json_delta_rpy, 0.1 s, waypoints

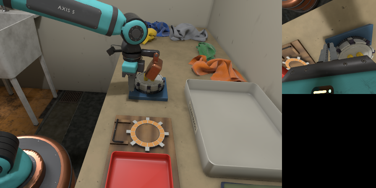R 610 -33 58, 0 0 -100, 52 86 0, 8. Camera 421 -573 460, 31 73 -61, 93 -37 4

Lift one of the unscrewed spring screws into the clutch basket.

{"arm": {"position": {"x": 0.1, "y": -0.2, "z": -11.5}, "rotation": {"roll": 0.1, "pitch": -0.1, "yaw": -2.7}, "grip": 0.00}}
